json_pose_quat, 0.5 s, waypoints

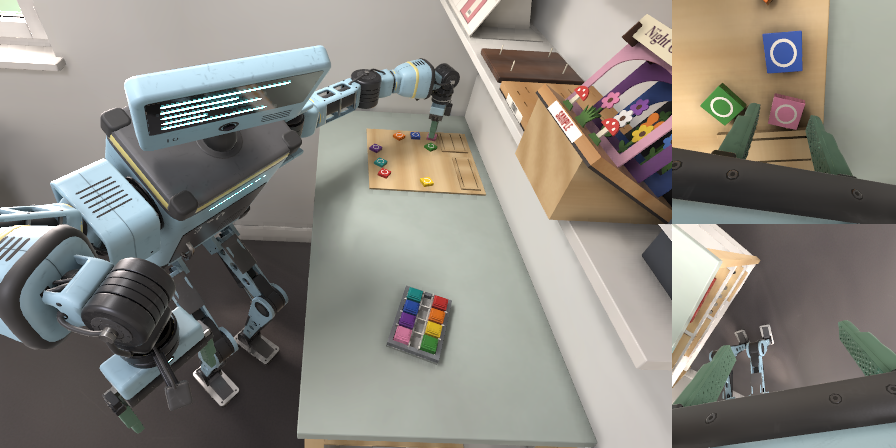R 466 -372 271, 0 0 -100, 0 -100 0, 110. L 250 857 41, 1 -1 -100, -34 94 -1, 50. Base. Camera 782 -451 856, -42 58 -70, 78 63 5
{"right": {"position": [0.466, -0.372, 0.271], "rotation": [0.000, 1.000, 0.000, 0.000], "gripper": 0.110}, "left": {"position": [0.250, 0.857, 0.041], "rotation": [0.004, -0.171, 0.985, -0.006], "gripper": 0.050}, "base": [0.000, 0.000, 0.000]}

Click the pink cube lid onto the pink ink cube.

{"left": {"position": [0.250, 0.860, 0.021], "rotation": [0.004, -0.167, 0.986, -0.006]}}
